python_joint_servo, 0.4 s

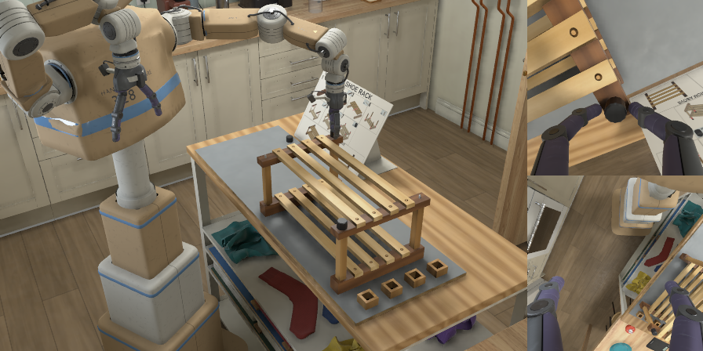R joints 144 28 -99 117 -84 50 88, 284 -199 527, 0 0 -100, 0 100 0, 126, tips 0 -74 146, 0 74 147. L joints 93 34 -116 42 -75 19 46, 479 459 240, 0 0 -100, -60 80 0, 34, tips 0 26 146, 0 -25 146. Torso joints 749. Base. Camera 1249 -1102 1161, -48 70 -53, 84 53 -5
right.servo_j([2.520, 0.494, -1.729, 2.041, -1.464, 0.874, 1.528])
right.gripper.move(0.126)
right.move_thumb(0.000, -0.074, 0.146)
right.move_index(0.000, 0.074, 0.147)
left.servo_j([1.619, 0.601, -2.019, 0.731, -1.308, 0.338, 0.804])
left.gripper.move(0.034)
left.move_thumb(0.000, 0.026, 0.146)
left.move_index(0.000, -0.025, 0.146)
torso.move(0.749)
base.move(0.000, 0.000, 0.000)

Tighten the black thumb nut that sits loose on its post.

right.servo_j([2.522, 0.492, -1.730, 2.037, -1.466, 0.878, 1.524])
left.servo_j([1.629, 0.598, -2.039, 0.733, -1.303, 0.356, 1.672])
left.move_index(0.000, -0.025, 0.147)
torso.move(0.748)
